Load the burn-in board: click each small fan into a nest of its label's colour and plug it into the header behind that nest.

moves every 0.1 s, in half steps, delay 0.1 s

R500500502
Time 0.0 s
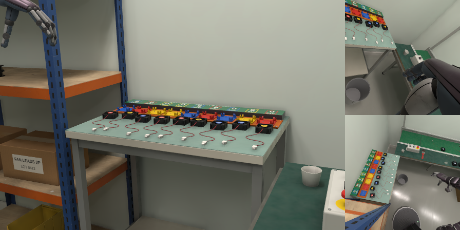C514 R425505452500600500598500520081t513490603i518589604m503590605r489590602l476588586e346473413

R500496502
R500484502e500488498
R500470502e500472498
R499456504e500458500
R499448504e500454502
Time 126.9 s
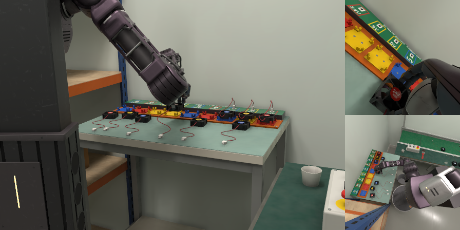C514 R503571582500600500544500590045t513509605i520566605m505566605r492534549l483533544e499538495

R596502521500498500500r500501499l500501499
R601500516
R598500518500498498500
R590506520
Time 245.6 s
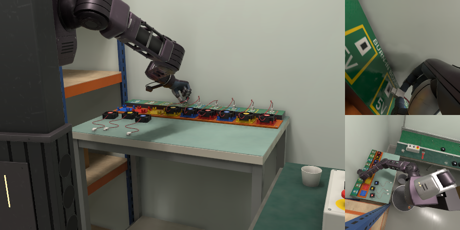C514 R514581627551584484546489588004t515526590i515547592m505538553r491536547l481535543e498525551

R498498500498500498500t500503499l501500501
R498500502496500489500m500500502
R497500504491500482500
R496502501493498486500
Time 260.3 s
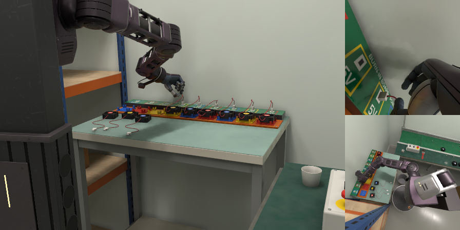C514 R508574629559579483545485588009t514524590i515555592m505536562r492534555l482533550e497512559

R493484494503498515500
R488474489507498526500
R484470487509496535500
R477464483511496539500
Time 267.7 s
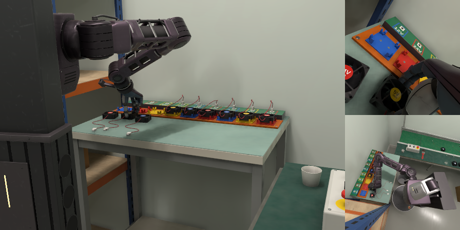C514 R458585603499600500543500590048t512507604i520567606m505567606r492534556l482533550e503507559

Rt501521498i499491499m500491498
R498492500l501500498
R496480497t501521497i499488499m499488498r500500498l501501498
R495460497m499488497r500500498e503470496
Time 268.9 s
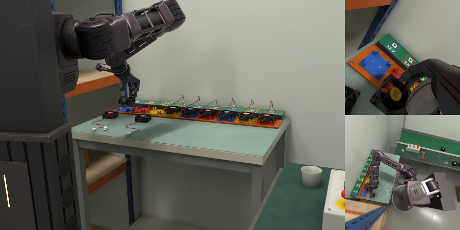C514 R462571609499600500543500590045t513509605i520566605m505566605r492534549l482534544e505493556

R603502517e560530437
R588512520e547540448
R567526522r499501499e529544469
R539536518
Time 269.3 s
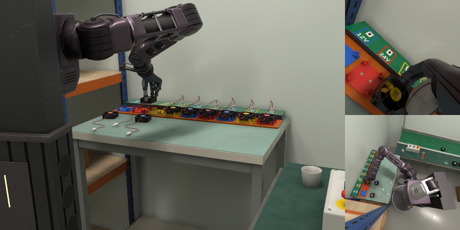C514 R481573613499600500542501591045t513509605i520566605m505566605r492535548l482535543e514500547

R516534511
R502522502
hold
hold
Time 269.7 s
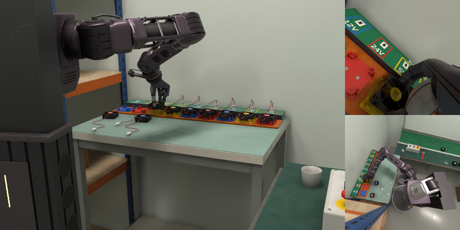C514 R485579615500600500542500591045t513509605i520566605m505566605r491535547l482535543e514504547

hold
hold
R498500500500498500500t501526495i499487498m500487497r500501500
R500502502t503540487i498480495m500480493
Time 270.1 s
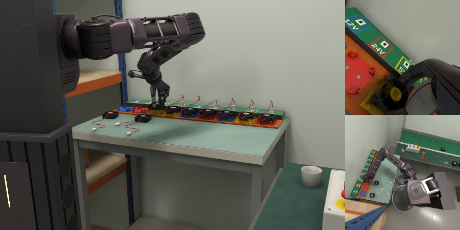C514 R485579615500600500542500591045t513509605i520566605m505566605r491535547l482535543e514504547

R500506500500498500500t504546482i498476493m499477491
R498508500t505547481i497474493m499475491
R498510500
R498512500
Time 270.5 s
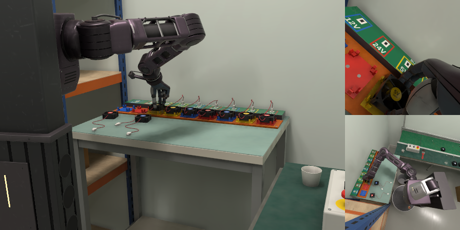C514 R485580615500600500541501591043t512510605i519566605m506566605r491536547l482535543e514505547

R498518500
R498522498
R498530498
R498538498
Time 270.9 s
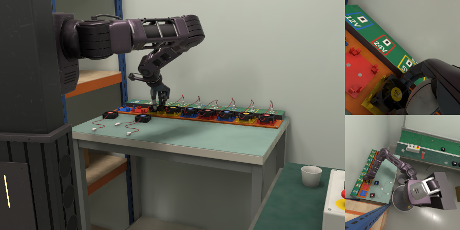C514 R485581615500600501541499591043t512510604i519566605m506566605r491536547l482535543e514506547

R498538498
hold
hold
R498534498
R498522498
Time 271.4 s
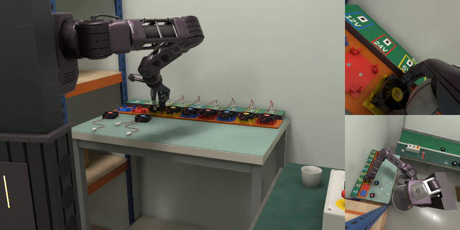C514 R485582615500600501541499591043t511509604i519565605m506565605r491536547l482535543e514507548

R498512498
R498504498
R498498498
R498496498
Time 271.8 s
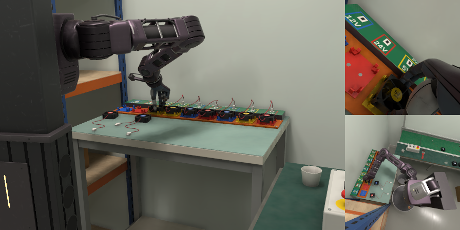C514 R485581615500600500541500591043t512509604i519565605m506565605r491536547l482535543e514506547

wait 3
Rt504537490i499481496m499481494
R498500498t501514499i500493500m500493499
Rt500499500i500501500m500501500
Rt500497500i499503500m500503500
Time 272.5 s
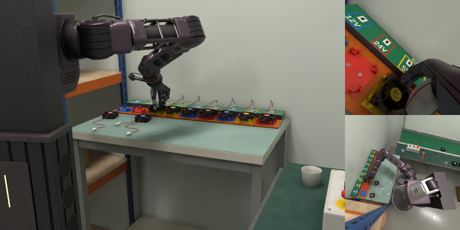C514 R485581615500600500541500591045t512508604i520566606m506566605r491536547l482535543e515506547

R498498498t500496500i499505500m500505500
R498492500t500489499i500513500m500513500r500498502l500500502
R498482500t500493500i501511500m499510500r500499502l500499503e500482498
R498474500t501497500i501504500m499504500r500499506l501498505
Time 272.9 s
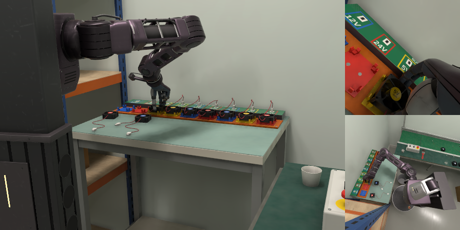C514 R485581615500600500541500591063t512500604i519576606m506576606r491535548l482535544e515505547

R496466499t501502500r500499505
R496462499i500498500r500500503l500500502
R498468498t500502500r500500502l500500501
R498478498r500500502l500500501
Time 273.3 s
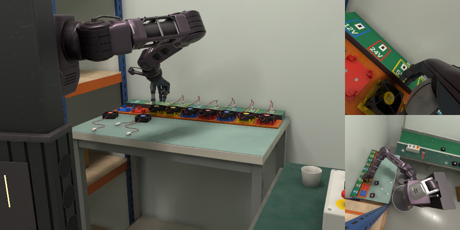C514 R485574615500600500541500591064t513501604i520577606m505577606r491534553l482533548e515501545

R498490500
Rl500500501
hold
hold
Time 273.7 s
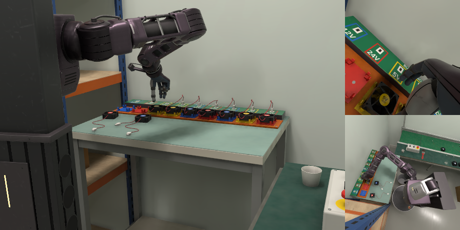C514 R485572615500600500541501591063t513502604i520577606m505577606r491534555l482533550e515501545

hold
Rt500499500i499502500m500495499
Rt500495501i497506500m499480492
Rt500491500i495510499m499464474
Rt500490499i494509498m500468463
Rm501482470
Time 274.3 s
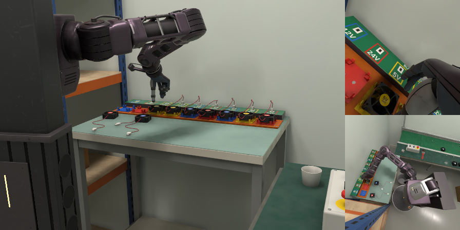C514 R485572615500600500541501591059t513494605i516586605m504547588r491534555l482533550e515501545

Ri498502499
Rm500498494
Rm500500496
hold
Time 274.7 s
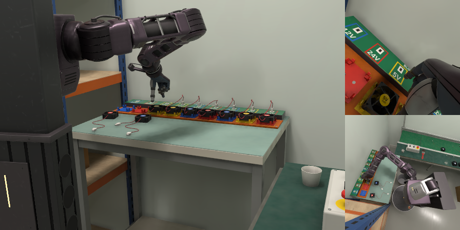C514 R485572615500600500541501591059t513490603i513587604m505536565r491534555l482533550e515501545

hold
hold
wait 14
R489494484500492500500t500508500i500493499
R478488469502482502500t500513497i500488494
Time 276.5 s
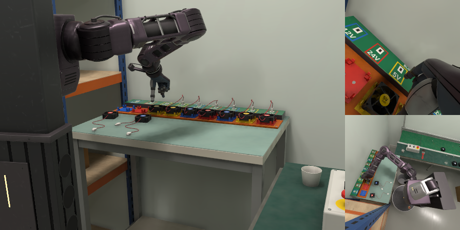C514 R485572614500600500539501592057t513492604i513586605m505537563r491534555l482533550e516501545

R468486459504472503500t500515489i500488491
R462488456503466505500t500512487i500489488
R460492457503462505500t500510490i500490492e519494465
R459496461503460505500t501511496i501490496
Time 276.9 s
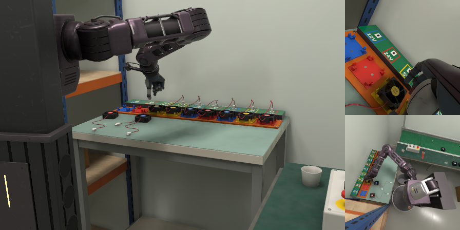C514 R478570606497600501518499598030t513510592i513568593m505537563r491534555l482533550e520500538

R460498463501460504500t501510499i501491499
R462500466501460506500t501504500i501495500
R464498468501460506500i501495500e514510472
R462500468501458506500e511514476
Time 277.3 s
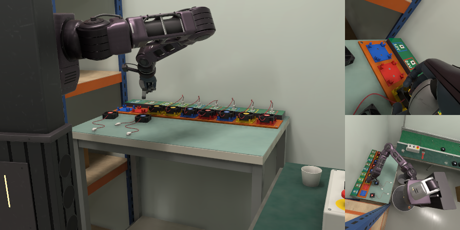C514 R470570599493600501490498599018t514517591i514559592m505537563r491534555l482533550e522501533

R461502470501458506500t500501500e505504487
R459504469501460506500t500504500e507504487
R460506467499460506500t500501499i500498499e504508493
R459510463499460506500t500505498i501494498m500500498r500500499l501500499
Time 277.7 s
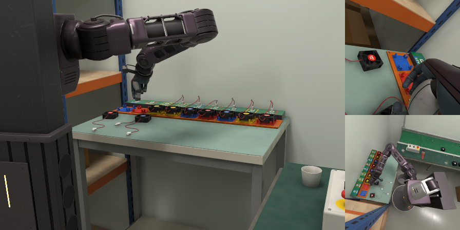C514 R463571592489599499463497593015t514520591i515557592m505537563r491534555l482533550e523502531

R457518461499460506500t500501499i500498499m500500499r500499500l501500500
R457526461499464504500t500505499i500496499m500500498r500500499l501500499e499516506
R464534464499476504500t500500501i499504501m500500501r500500501l500500501e499530504
R475536472500488502500
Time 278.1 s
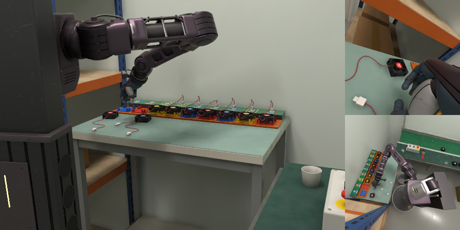C514 R455575585487599495442496581009t514523590i515554590m505537561r492534555l482533549e523506532

R487526483
R493510493
hold
hold
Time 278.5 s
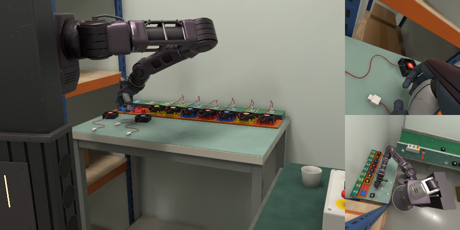C514 R453579583486599495441496580013t514522591i514558591m505537562r491534556l482533550e523508532

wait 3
R500500500
hold
hold
R498500500
hold
hold
R493510494
R488520487
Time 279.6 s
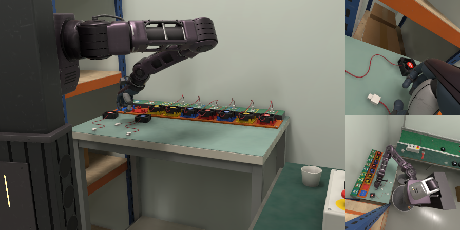C514 R454579583486599495441496580013t514522591i514558591m505537562r491534556l482533550e523509532

R486532481
R484540478
R485542483
R490536488
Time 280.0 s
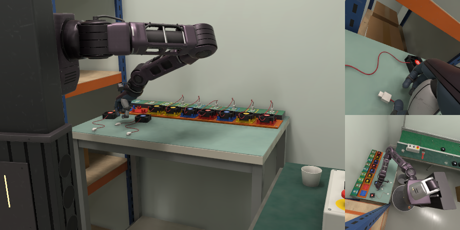C514 R451586579487599495440496580013t514522591i514558591m505537562r492534556l482533550e523515532

R495524495
R496514497
R496506499
hold
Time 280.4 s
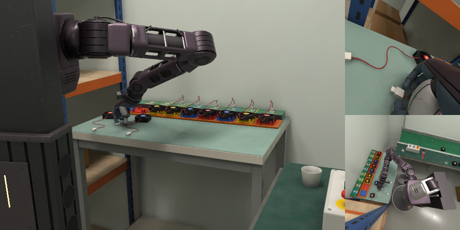C514 R450590578486599495441496580013t514522590i514558591m505537562r491534556l482533550e522518532

R498502500
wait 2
Rt501505500i501495500
R498500498
Ri501495500
R498502500i500495500
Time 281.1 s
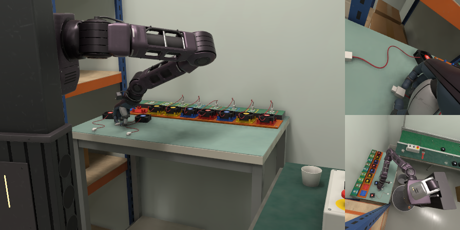C514 R450590578487599495441496580007t515525590i515553591m505537562r491534556l482533550e522518531

Ri500495500
Rt499497500i500495500
Rt500498500i500499499
Rt500502499i501497498m500500499r500500499l500500499
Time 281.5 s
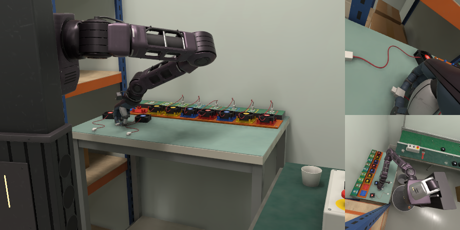C514 R450590578486599495441496580005t515525590i515549592m505537562r492534556l482533550e522518532

Rt501506498i501495497m500500497r500500497l501500498
R498498500t501507498
R498488500t501507498i501494497m500500497l501500498
R500476502t500507498i501493497m500500497r500500498l500500498
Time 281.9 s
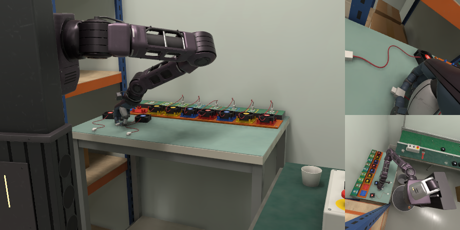C514 R450590578486599495441496580003t515527590i515549591m505537560r492534553l483533548e522518531

R507456507503508496500t500508497r500500498
R515442515506516493500t500505498i501495498m500500497r500500498l500500498
R527440528508524489500t500503499i500497499r500500498
R537448540509528486500m500500498r500500498l500501498
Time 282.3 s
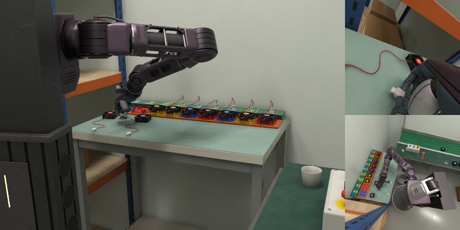C514 R453581580489599498446495584003t515527590i515549592m505537556r492534551l482533546e524514529

R541464547509532484500r500501498
R541476549510534482500i501496498e495488515
R541488549508534481500
R540492547508532481500r500501500
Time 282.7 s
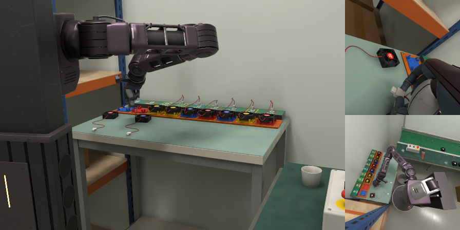C514 R462574590501600506466495594003t515527590i515549592m505537555r492534549l482534544e523511531

R538494544508532481500
R536496544506532481500
R536498544504534480500
R536500546504534478500
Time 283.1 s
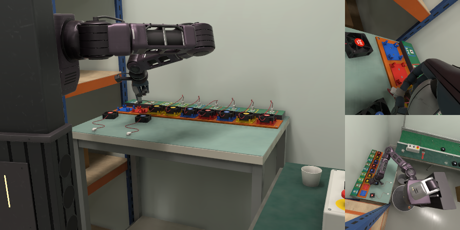C514 R470573599515599508487494599003t515527590i516549592m505537555r492535549l482534544e520512537

R534500546504532478500t501504499
R535500548502532480500t501503499e472494547
R535502548500532480500t501504498i501495497m500501500r500500499l500501500e467484552
R537504550500532480500t500503499i500496498e459470559
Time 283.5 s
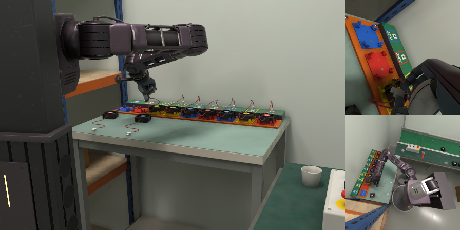C514 R478574609530595505509492599003t515527590i516549592m505537555r492535549l482534544e514511547

R537506550498532479500t500504499e453470562
R540504555498532479500t500505498i501495497m500500499r500501499l500500499
R541510559496532479500t500506498i501494497
R544514564496532481500t500507497i501493496
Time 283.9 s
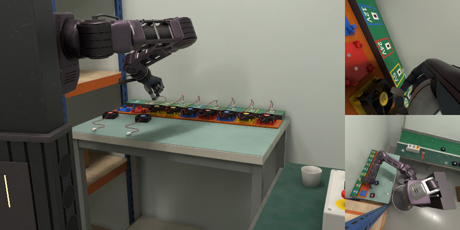C514 R487575619543590495530491595004t515527590i515548592m505538554r492536548l482535544e505508558

R544518566497528483500t501508497m500500499e428490561
R540520563498520487500e430494553
R529516551500510492500r500500499
R516518530
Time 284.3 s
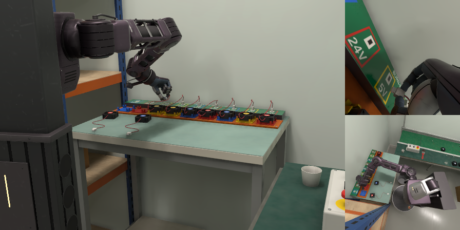C514 R495578632551585485545489589003t515527590i515549592m505537553r492536548l482535543e492509568

R509510514500500498500
Rt500505498i501495498
Rt500503499i501497499
Rm500500501r500500501
